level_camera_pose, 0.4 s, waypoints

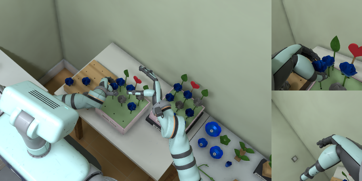R 100 946 560, -90 10 42, 41 -12 90, 81, tips 13 -10 103, 18 89 104, 3 90 105. L 38 1352 762, 59 76 26, 35 5 -94, 35, tips 12 -13 104, 17 -62 106, 3 -60 105. Base. Camera 1537, 9 87 48, 99 -10 0
R525737390410510542541488590081t500500500i500500500m500500500 L510838441559576526535505406035t500500500i500500500m500500500 B500500500

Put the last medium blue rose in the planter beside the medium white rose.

R525737390410511542541488590081 L509839441559576525534504406032t500498500i500502499
